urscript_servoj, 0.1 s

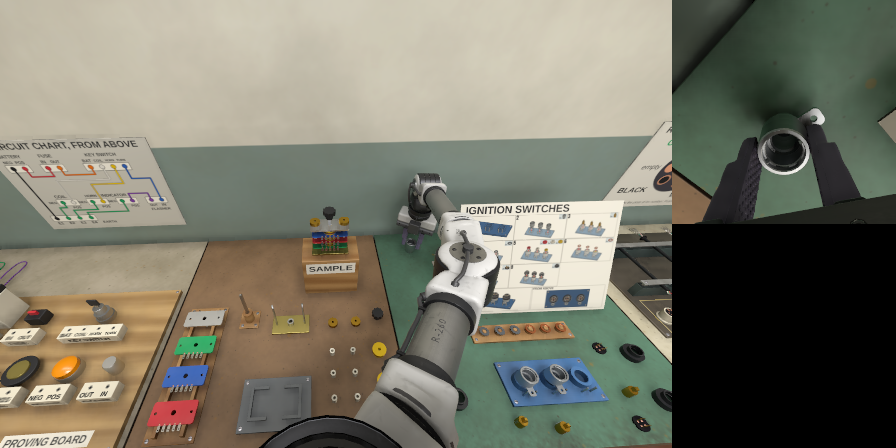R joints 44 86 -101 40 -84 79 -154, 875 -280 41, 0 1 -100, -50 -87 -1, 35. Torso joints 683. Base. Camera 254 -4 682, 75 -4 -66, -5 -100 0
servoj([0.7642, 1.4924, -1.7714, 0.7002, -1.4597, 1.3783, -2.6861])
rq_move(173)
set_torso([0.683])
set_base([0.000, 0.000, 0.0000])

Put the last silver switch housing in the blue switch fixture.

servoj([0.7749, 1.5125, -1.7660, 0.7227, -1.4550, 1.3944, -2.6759])
rq_move(196)
set_base([0.000, 0.000, 0.0001])
